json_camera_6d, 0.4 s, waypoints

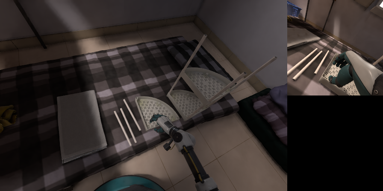R 62 180 800, -46 28 84, -40 -91 9, 40, tips 15 19 124, 21 74 126, 4 74 125, -12 75 122, -28 77 109. Base. Head -17 32. Camera 1018, 15 -48 -86
{"arm": {"position": [0.062, 0.180, 0.800], "rotation": [-0.791, 0.297, -0.535, -0.401, -0.912, 0.087], "gripper": 0.040, "thumb": [0.015, 0.019, 0.124], "index": [0.021, 0.074, 0.126], "middle": [0.004, 0.074, 0.125], "ring": [-0.012, 0.075, 0.122], "little": [-0.028, 0.077, 0.109]}, "base": [0.000, 0.000, 0.000], "head": [-0.301, 0.555]}

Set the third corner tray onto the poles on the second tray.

{"arm": {"position": [0.075, 0.195, 0.831], "rotation": [-0.837, 0.401, -0.373, -0.453, -0.890, 0.059], "gripper": 0.040, "thumb": [0.015, 0.019, 0.124], "index": [0.021, 0.074, 0.126], "middle": [0.004, 0.074, 0.125], "ring": [-0.013, 0.075, 0.122], "little": [-0.028, 0.077, 0.109]}, "base": [0.000, 0.000, 0.000], "head": [-0.301, 0.554]}
